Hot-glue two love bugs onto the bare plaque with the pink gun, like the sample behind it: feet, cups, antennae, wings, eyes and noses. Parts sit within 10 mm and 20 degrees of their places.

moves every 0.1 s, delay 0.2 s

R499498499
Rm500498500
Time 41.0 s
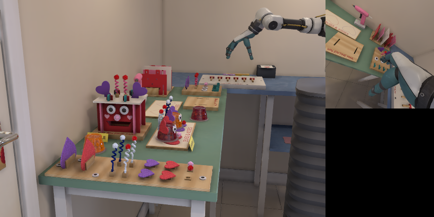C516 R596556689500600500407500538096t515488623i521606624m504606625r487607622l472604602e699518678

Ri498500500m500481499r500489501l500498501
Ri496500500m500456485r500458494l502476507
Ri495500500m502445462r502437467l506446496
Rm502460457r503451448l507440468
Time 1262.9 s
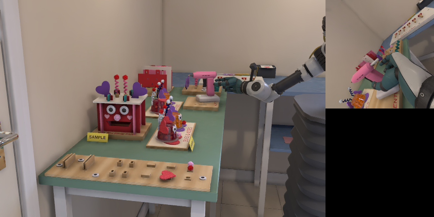C516 R565582661403507523522497597039t515510625i515585626m506543575r490540566l478539559e668544601

Rt500484498i505512499m499554537r497554549l493541546
Ri503509498m500543516r498562525l491562528
Rm500526502r501534506l493551505
Rm500512499r501517498l499524495
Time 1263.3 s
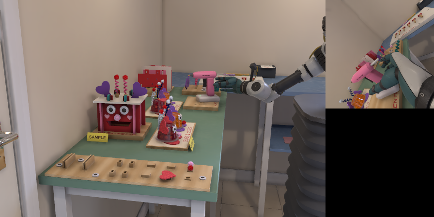C516 R565582661403507523522497597091t515490624i520603625m504589626r487578623l475563607e668544601

Rr500507498l501509496
R493499500t500509501i500488501m500489500r500493498l502497501
R481502504500499500500t500510501m500488500l501497501
R469504507500498500500t500509501i500495500m500490500r500490500l500494503
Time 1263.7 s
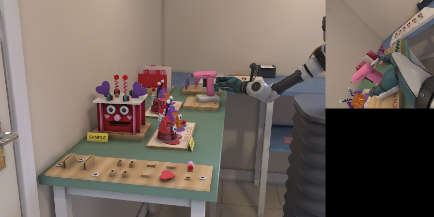C516 R565582661403507523522497597096t515489623i521605624m504605625r487605622l472601604e668544601

R463505508i501500500m500501500
R462504507t500510501i500496500m500498500
R466502505t500503500i500497500
R472500504t501508501i500497501
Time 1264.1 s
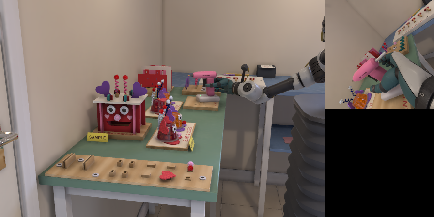C516 R553584664402507521521497598081t515499624i521595626m504595626r488593622l472595607e661555597

R481499502t500497500i500501500
R489499501i500500499
Ri500500499
hold
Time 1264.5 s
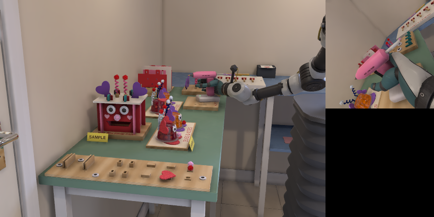C516 R543585666402507521521497598073t515504625i521592626m504592625r488593622l472594607e650563593

hold
hold
hold
hold
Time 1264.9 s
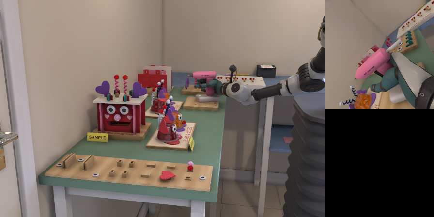C516 R543586666402507521521497598076t515501625i521592625m504592625r488593622l472594607e648564593

R501497498
hold
hold
hold
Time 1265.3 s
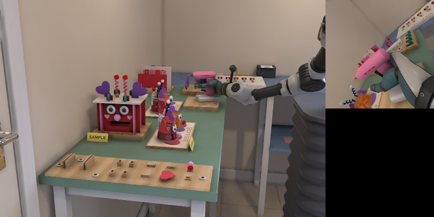C516 R543585666402507521521497598076t515501625i521592625m504592625r488593622l472594607e649564593

Rt501505500i500492501m500493500r500494500l500495502
Ri500484501m500486501r500483500l496493502
Ri503492502m498492503r497488502l497483504
Ri502492502m499492503r498483498l498483503
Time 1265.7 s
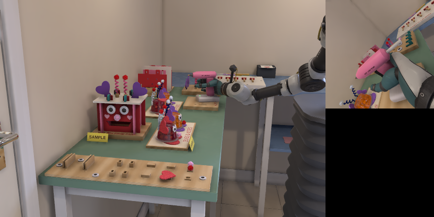C516 R543585666402507521521497598069t515504625i521587626m504588626r488589622l472592608e649564593

Ri501492502m499490502r500483496l500483502
Ri499490501m500488500r501483496l501484500
Ri499488500m501487499r502484494l502484499
Ri499486498m501487498r502485493l504485497
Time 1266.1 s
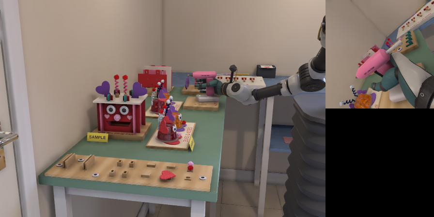C516 R543585666402507521521497598054t516506625i523575628m503575629r486566620l469571612e649564593

Ri499485497m501487497r502486492l506486496
Rm500490498r502487491l508487495
Ri499495499r502488490l507488494
Rr502489489l506488493
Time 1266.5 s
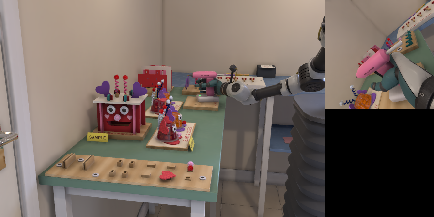C516 R543585666402507521521497598035t516506625i521556626m504557626r489545610l475549608e649564593

Ri500499500r501490489l505488492
Rt502513499i500494497m501492494r500495492l501499497
Rt502513500i500493497m501488493r501492488l502497496
Rt502516499i500494497m501489493r501493487l503497497
